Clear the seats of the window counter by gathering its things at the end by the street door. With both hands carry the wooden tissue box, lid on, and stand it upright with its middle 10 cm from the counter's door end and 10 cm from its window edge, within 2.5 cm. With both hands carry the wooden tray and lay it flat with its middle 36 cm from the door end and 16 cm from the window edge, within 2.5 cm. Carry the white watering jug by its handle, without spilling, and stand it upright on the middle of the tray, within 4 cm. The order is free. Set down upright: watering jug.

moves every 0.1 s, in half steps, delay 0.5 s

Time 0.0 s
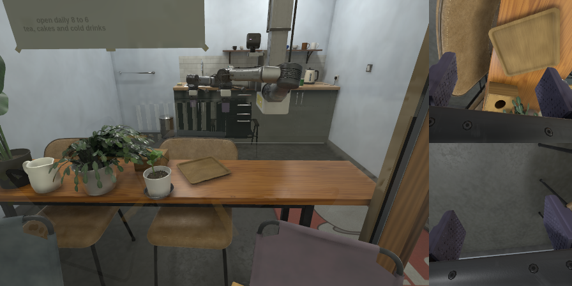C522 R463590650500600500498500400094e505555720 L516574550500600500498500400094e586526507

hold
B501500502
B503500507
B506500513
B509500520
B512500528
B515499535
B518498541
B522498546
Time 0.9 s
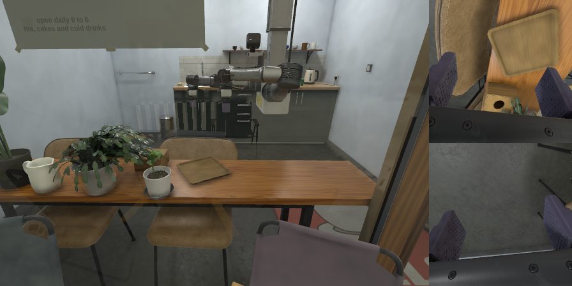C522 R462590649500600500499500400094e504555719 L517574548500600500499500400094e586526507

B525497552
B528496557
B532494563
B535491568
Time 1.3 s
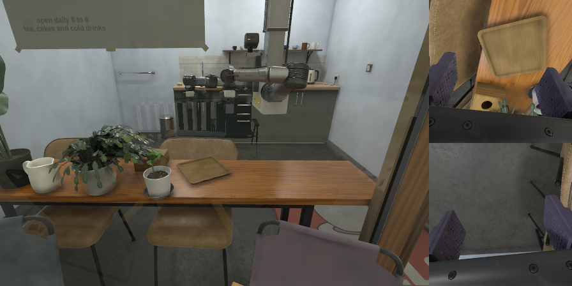C522 R457590636500600500508500400094e494555711 L521574541500600500508500400094e593526506

B537489572
B539486575
B540483578
B542480581
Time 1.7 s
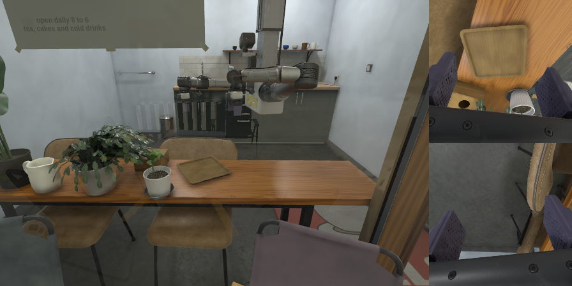C522 R451590614500600500523500403094e476555694 L528574530500600500524500403094e605526507

B542477583
B542473585
B541470586
B539467587
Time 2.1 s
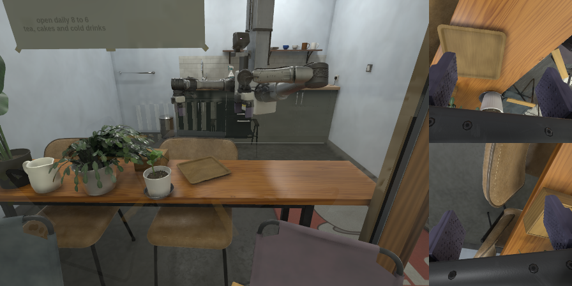C522 R445590585500600500544500410094e454555670 L539574520499600500544500410094e619526513

B537464587
B534463586
B531462584
B527461582
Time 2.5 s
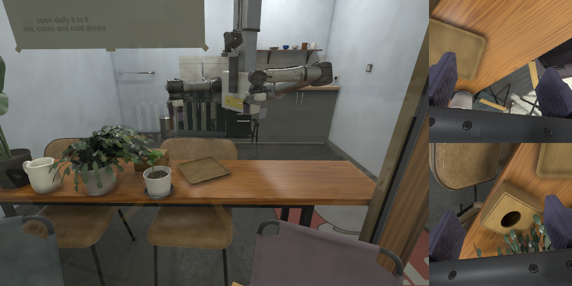C522 R445590557500600500565500424094e433555640 L552574517499600500565500424094e632526529

B524461580
B521462578
B517464575
B513466571
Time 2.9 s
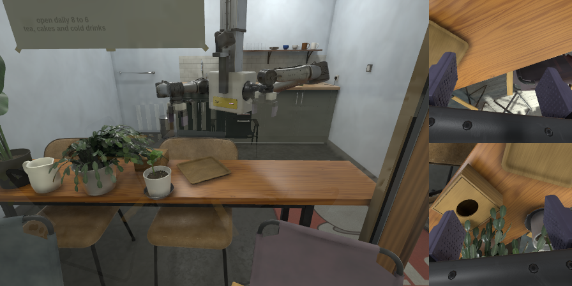C522 R452590533500600500582500443094e419555610 L565574522499600500582500443094e639526553

B510468566
B508470561
B506473556
B504477551
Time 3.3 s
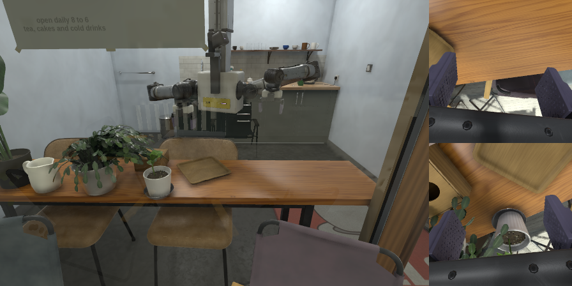C522 R463590519500600500593500464094e413555585 L576574534499600500593500464094e640526582

B503480545
B502483539
B501486532
B500489526
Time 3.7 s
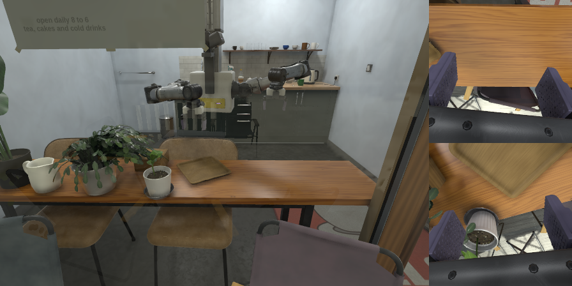C522 R476590513500600500598500482094e414555567 L584574550500600500598500482094e638526609

B500492519
B500495512
hold
hold
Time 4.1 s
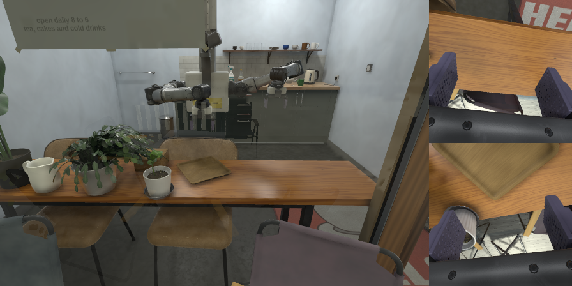C522 R486590512500600500600500495094e418555556 L589574562500600500600500495094e634526629

hold
hold
R498502500500500500460 L506510505500500500460
R496504500500500500460 L515520511500500500460
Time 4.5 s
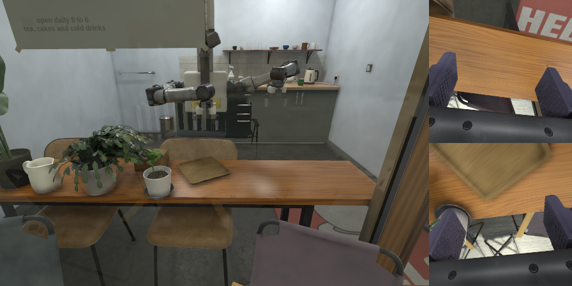C522 R491590512500600500600500500094e420555552 L590574567500600500600500500094e631526638

R492510499500500500460 L526536520500500500460
R490512501 L536550525500500500460e519560534
R488514501500500500460 L539562530500500500466e506518545
R486514499500500500466 L543564532
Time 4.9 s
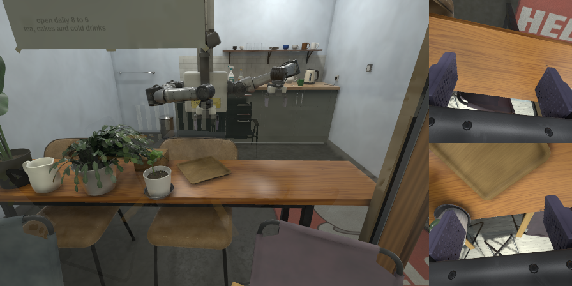C522 R491590512500600500600500500094e420555552 L590574567500600500600500500094e631526638

R484516499 L537564529e494482542
R482520498500498500500 L522564522500498500500e498496524
R478524498500494500500 L495560510500494500500
R474526498500490500500 L463548491500490500500
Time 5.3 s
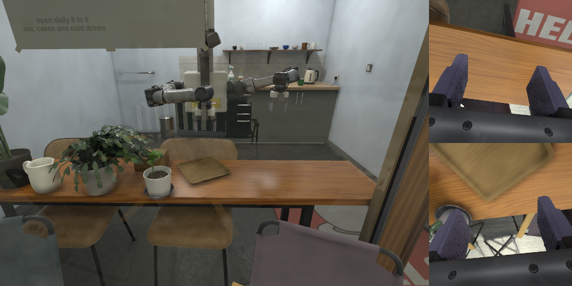C522 R489592512500600500600500500075e419556552 L596583571499600500600501500066e635536643

R474528498500490500500 L438538476502490500500
R478524498500490500500 L426528469502490500500
R478522498500490500500 L426524469500490500500e503674420
R478526500500488500500 L421524467500488500500e482672408
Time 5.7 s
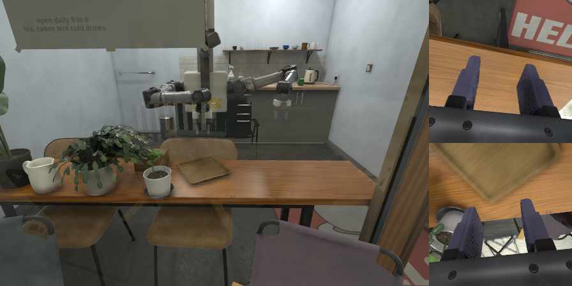C522 R485595512500600500600500501046e416558553 L603596577500600499600500501046e634534651

R474530500500488500500 L409524462500488498500e464648392
R472530497500488500500 L401526457500488500500e450608387
R470530497500486500500 L399528457500488500500e449564393
R472530499500486500500 L403528459500486500500e449532399
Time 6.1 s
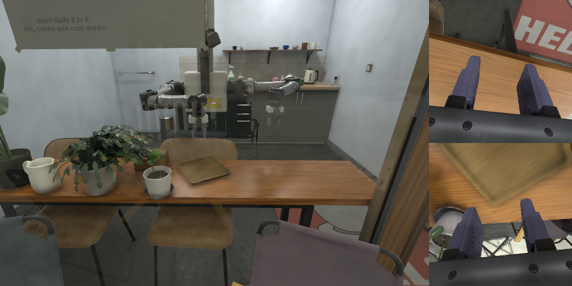C522 R480601511500600500600500508046e411561553 L590604572499600500600501509046e638553640

R474532500500486500500 L403528459500486500500e449516403
R472530499500488500500 L403528459500486500500e448504407
R470530497500488500500 L401528457500488500500e444494409
R472530499500486500500 L401528459500488500500e439496414
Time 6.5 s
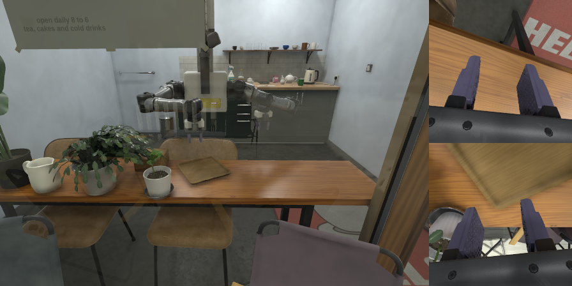C522 R475607511500600500598500518046e406564554 L570609564500600500598500518046e631584619

R474530500500486500500 L403526459500486502500e429508421
R472532499500486500500 L403528459500486502500e426506427
R470532499500486500500 L403528459498486502500e420504431
R472532497500486500500 L405528459498488500500e417510438
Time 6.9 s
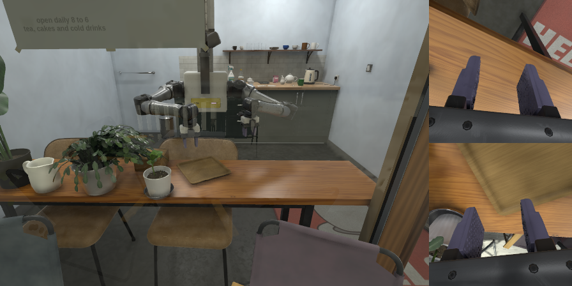C522 R469614511500600500596500527046e401568556 L550615555500600500596499528046e620588598

R476532496500488500500 L407530459500488500500
R481538492500490500500 L423536459500490502500
R489548485500492500500 L445546459500492502500
R500554480500494500500 L473552463500494500500
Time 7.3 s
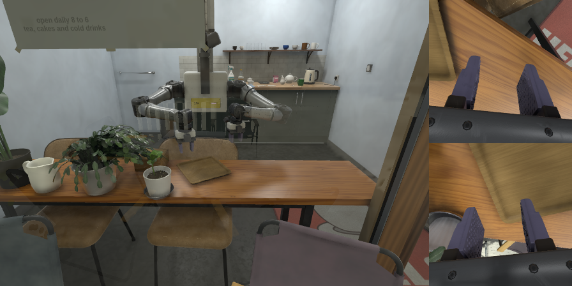C522 R463620511500600500593500537046e397571558 L529621546500600500593500537046e605589580

R510554477 L495554469
R512544479 L506544476
R509530485 L507530485
R503516492 L505516490
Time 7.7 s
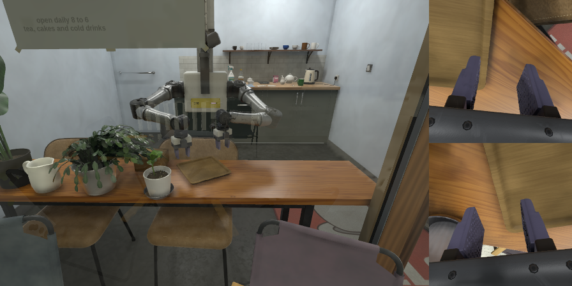C522 R458628509500600500589500545046e394574559 L511628537500600500590500545046e587592569

L502508496
hold
hold
R500508500 L500508502
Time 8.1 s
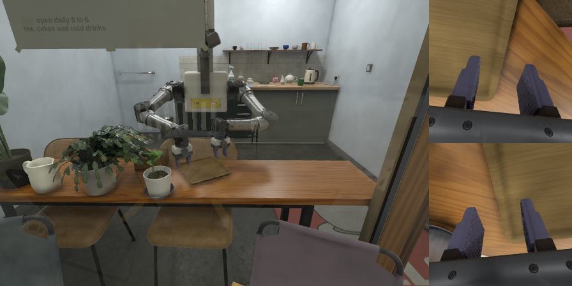C522 R460638505500600500588500547046e399579559 L509638531501600500589499546046e582596568

R500520502 L500518504
R500532504 L497530506500498502500
R500540504 L498538504
R500540502 L500540502
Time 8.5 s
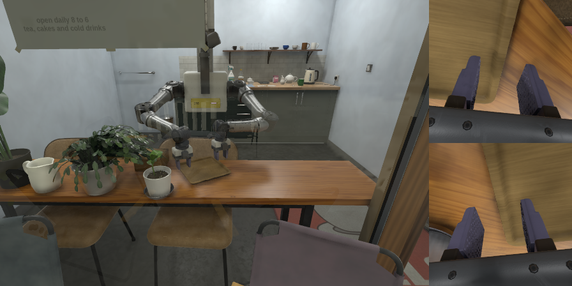C522 R459640504500600500589500547046e400580558 L510640530500600500589500546046e582597568

R500534500 L500534502
R500522500 L500524500
R500514500 L500514500
R500506500 L500506500
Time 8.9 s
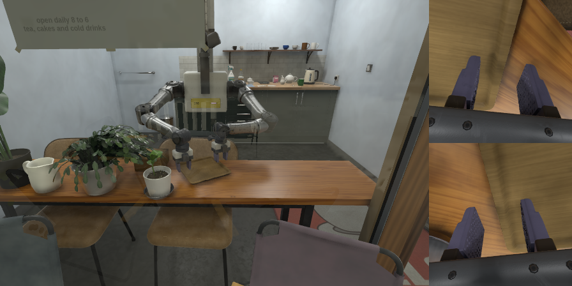C522 R459644504500600500588500547046e400582559 L509644531499600500588500547046e582599569

hold
hold
hold
R498504502500500502484 L500504502500500498484
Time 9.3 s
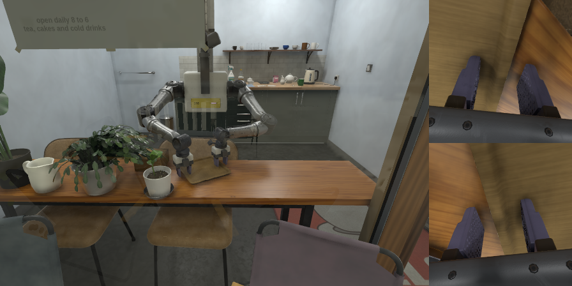C522 R459651505500600500589500547046e402586559 L509651531499600500588501547046e581602571

R500502502500500502460 L500502502500500498460
R500502502500500502460 L500502500500500500460
R498502502500500500460 L500502500502500500460
R496502500500500500465 L502502502502500498460
L502502502500500498465
hold
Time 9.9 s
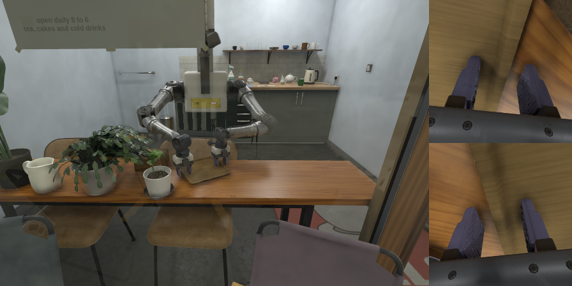C522 R460651505500600500588500547046e402586559 L509651531499600499588501547046e581603571

hold
hold
hold
R500496502 L502496502
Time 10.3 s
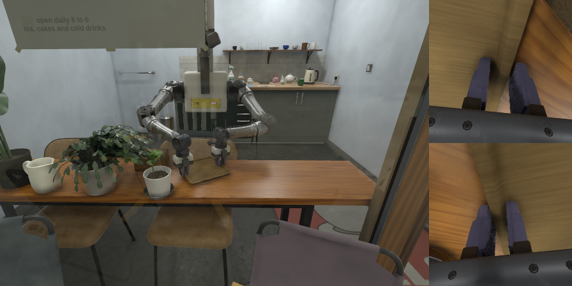C522 R460651505501600500588499547016e401586559 L509651531500600500588500547021e581603571

R500488502 L502488502
R498472500 L502472500e503482492
R498460496 L502460498e505476490
R498454496 L502454496e503478490
R498456498 L502458498e503480490
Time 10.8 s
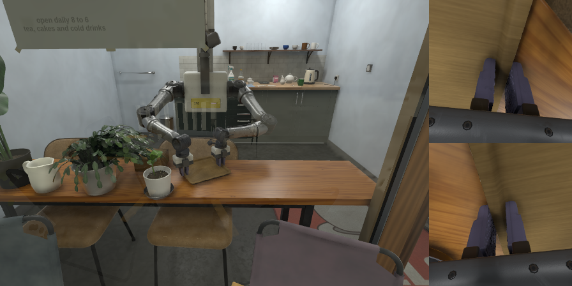C522 R460651505501600500588499547016e401586559 L509651531499600499588501547016e581603571

R498466500 L500468502
R498478500 L502480502
L502488500
R498496498
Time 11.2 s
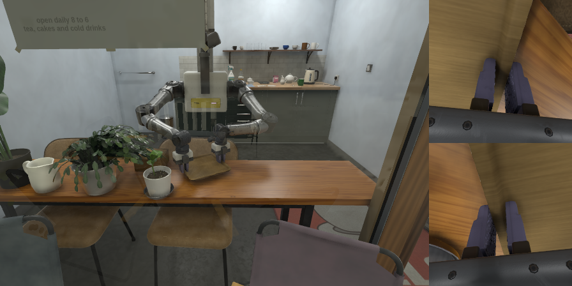C522 R460645505501600501588499547016e400584559 L509645531499600499588501547016e582600570

hold
hold
B500502500
B500509500
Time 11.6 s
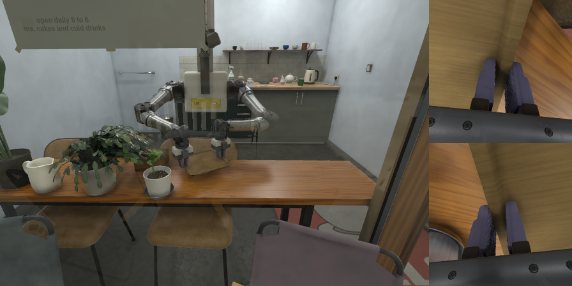C522 R460639505501600501588499547016e399580559 L509639531499600499588501547016e583597568

B501518499
B501528499
B501537498
B501546498
B501553498
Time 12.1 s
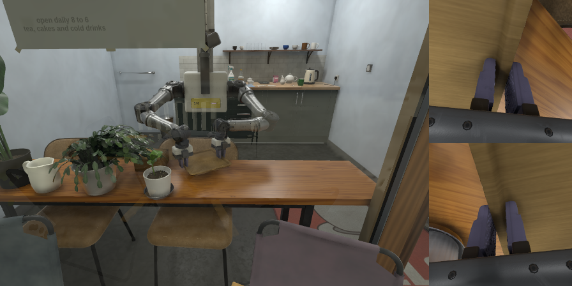C522 R460638505501600501588499547016e399580559 L509638531499600499588501547016e583597568

B501558498
B501563497
B501567497
B501570497
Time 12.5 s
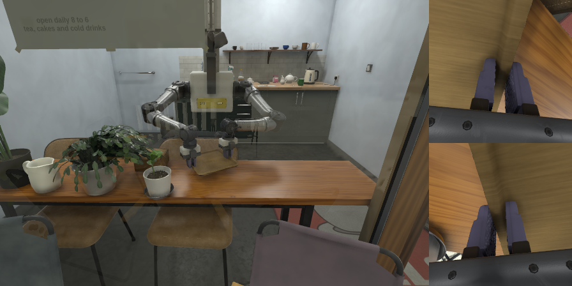C522 R472639505501600501589499546016e410580558 L522638531499600499589501546016e593597568

B501571497
B501570497
B501568497
B500565497
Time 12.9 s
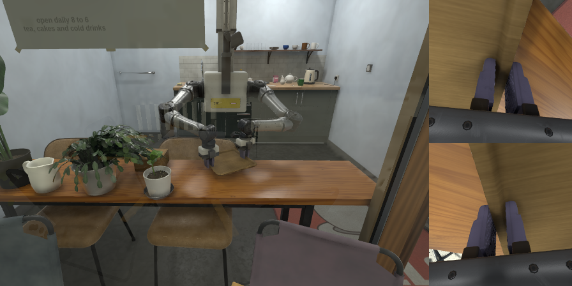C522 R497638504501600501589499546016e433580559 L546638530499600499589501546016e617597566

B500561497
B500556498
B500549498
B500541499
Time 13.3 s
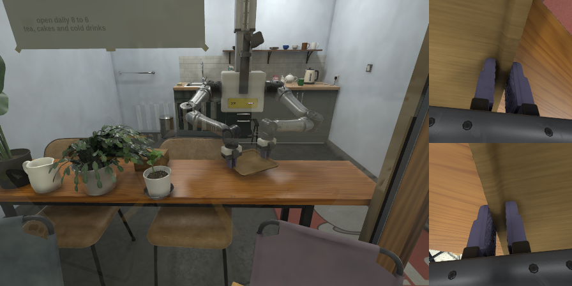C522 R526639503501600501589499545016e462580558 L576638529499600499589501545016e646597565

B500533499
B500523499
B500514499
hold
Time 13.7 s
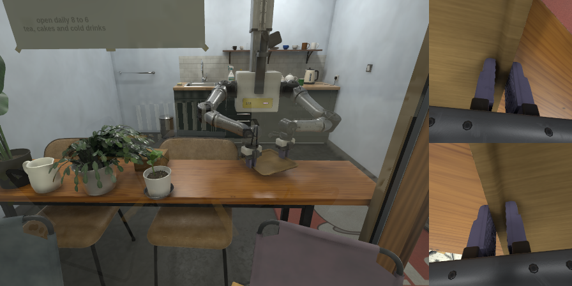C522 R550639503501600501590499544016e488580558 L601638528499600499590501544016e672597563

hold
hold
hold
hold
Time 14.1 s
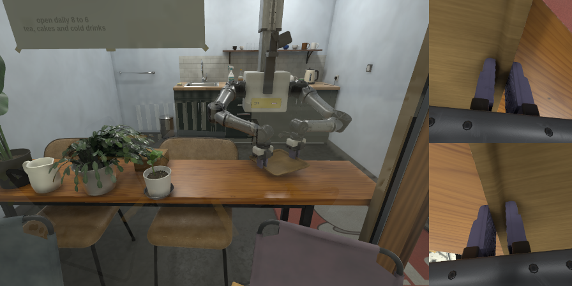C522 R563639503501600501590498544016e503580558 L613638528499600499590501544016e686597562

hold
hold
hold
R504500496500504500500 L509500491500504500500
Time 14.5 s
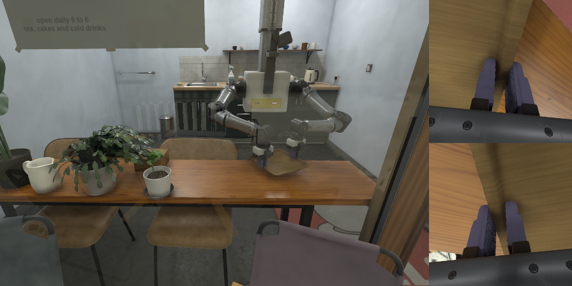C522 R562639503501600501590499544016e504580558 L613638528499600499590501544016e687597562

R513504493500508500500 L520504478500508500500
R525506488500516502500 L536508459500514498500
R534508483500520502500 L547510444500520498500
R540510482500524502500 L554512435500524498500
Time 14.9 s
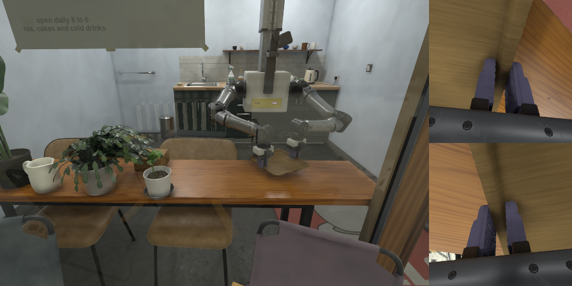C522 R563639503501600501590499544016e504580558 L613638528499600499590501544016e688597562

R542512482500526502500 L554512433498524498500
R544512482500526500500 L554512433498524498500
R544512482500526500500 L552512430498524498500
R546512482500526502500 L553512428498526498500
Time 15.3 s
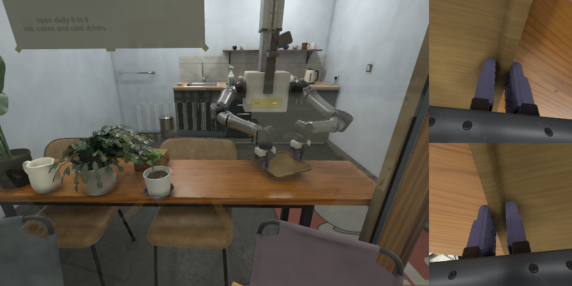C522 R566640501501600501593498536015e507581557 L618640522498600500593502536015e689596563

R546512484500526502500 L548514430498524498500
R539516485500522502500 L539516441498520498500
R531518489500516502500 L530518455498516498500
R518522496500510502500 L516522473
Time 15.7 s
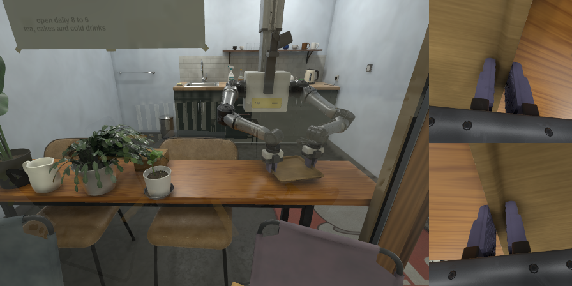C522 R575643497502600501598498518015e517582555 L630642507498600500598502518015e691593563

R508524499 L505524488498504498500
R502520500 L498520498500500498500
R502512500 L498514500
R502506500 L498506498
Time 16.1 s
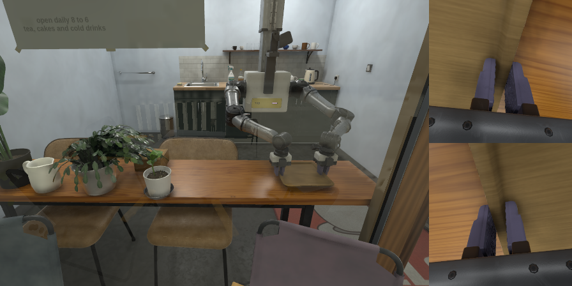C522 R584646494502600501600498500015e529584554 L640646494498600500600502500015e689592561

hold
hold
hold
R502502502500500500525 L498504502500498500525
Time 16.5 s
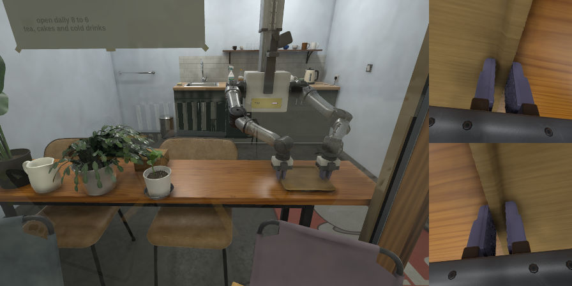C522 R585650493501600501600499497015e534586555 L641650492498600500600502497015e686593560

hold
hold
hold
hold
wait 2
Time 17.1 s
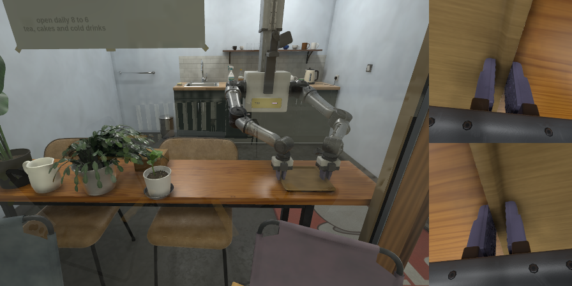C522 R585651493501600501600499497015e534587555 L642650492498600500600502497015e686593560

hold
R498494500 L498496502
R498484502 L500486504e508486499
R497466508 L499466506
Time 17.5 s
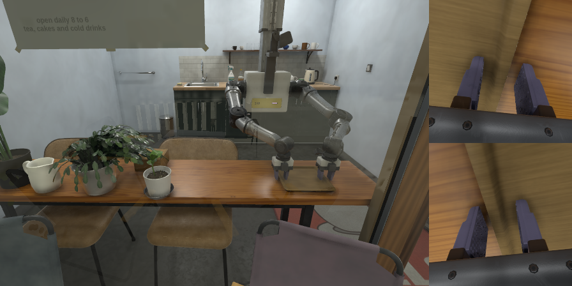C522 R586651493501600501600499497040e534587555 L642651492498600500600502498040e686593560

R495450514500498498500 L497448512498502502500
R488446527499498490510 L488446527497504510510
R474452546496498482500 L476452544498506518500
R460464565494496475500 L464464561500506524500
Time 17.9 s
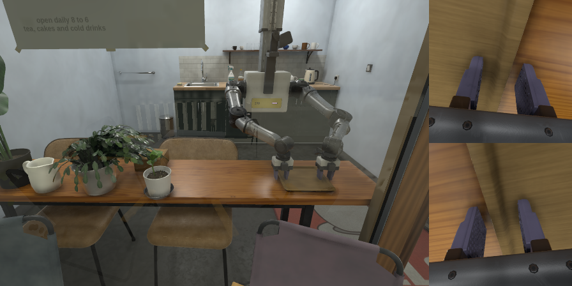C522 R585650493501600501600499497040e534587555 L641650492498600500600502498040e686593560

R453472576495496471500 L457472570497508530500
R453476580495496469500 L455476574497510532500
R453476580493494467500 L457474574497510534500
R453476578493494467500 L457474572497510534500e541514536
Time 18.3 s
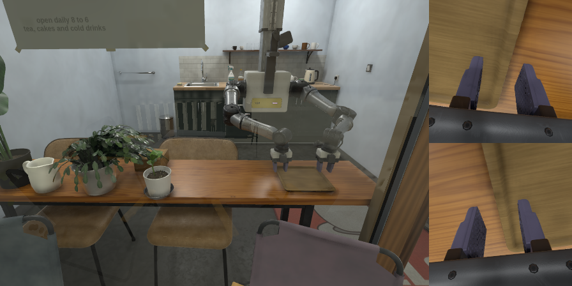C522 R584640497506600499600494498040e525583554 L640640496494600498600506496040e691589561

R451474578493496467500 L455474574497510534500e539512536
R453474580495496467500 L453474574497510534500
R450474582495494465500 L455472574497510534500
R453474578493494467500 L457474574497508532500
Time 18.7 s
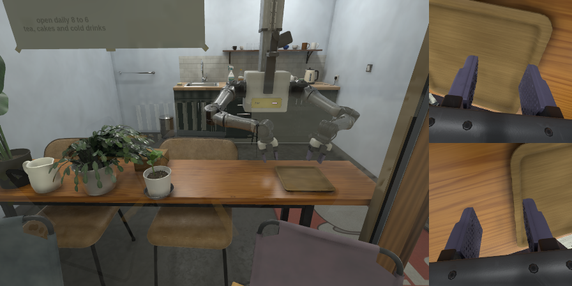C522 R574633513526596495596474502050e499584561 L631634511473596497596526489050e701592568

R455474574493496469500 L459474571497508532500
R462478563496496474500 L465478557498508526500
R472484544498496482500 L476484540498506518500
R484492523499498490500 L486490521499504512500
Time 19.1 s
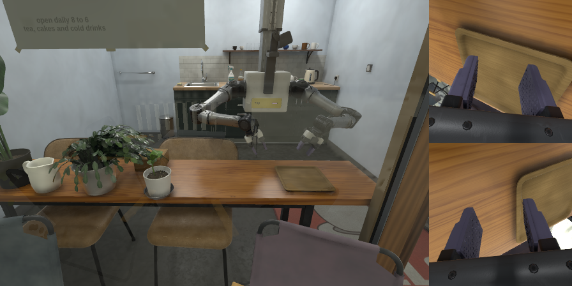C522 R564627530549587491587452507050e476586576 L621628526450587497585548481050e709595575

L495496508
hold
R502500500
hold
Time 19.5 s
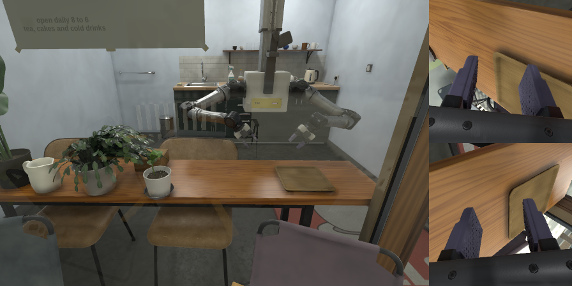C522 R555622545566575489575435512050e459586595 L613623540434575499573564476050e713599582

B500498500
B500494500
B500487500
B500480500
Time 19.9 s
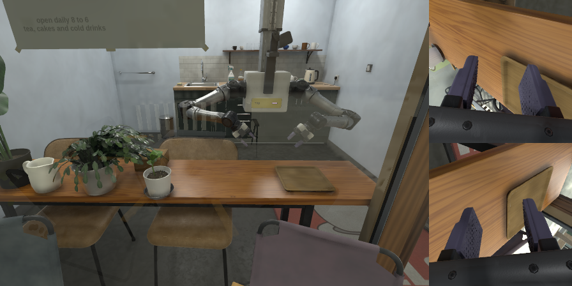C522 R554622546568573489573433513050e456586599 L612622542431572499570567475050e714600583

B500473500
B500467500
B501461500
B501455500
